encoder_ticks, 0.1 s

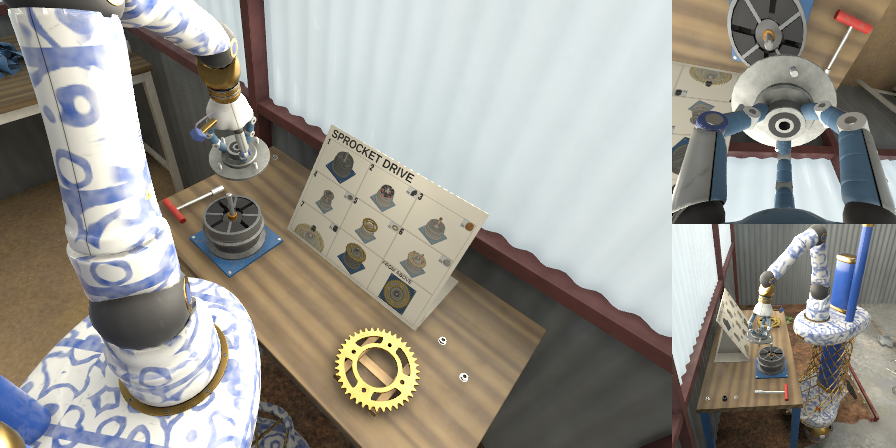R joints -25 15 -22 111 9 42 -41, 515 46 248, 22 2 -98, 76 62 18, 40, tips 0 -28 146, 24 15 146, -24 14 146. Torso joints 576. Base. Camera -161 -244 756, 69 5 -72, 15 -99 7
1767,2223,1798,3315,2153,2527,1583,40,0,-28,146,24,15,146,-24,14,146,576,0,0,2048

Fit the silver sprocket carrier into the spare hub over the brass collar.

1740,2191,1791,3309,2123,2657,1659,25,0,6,127,-15,-8,115,14,-8,116,576,0,0,2048
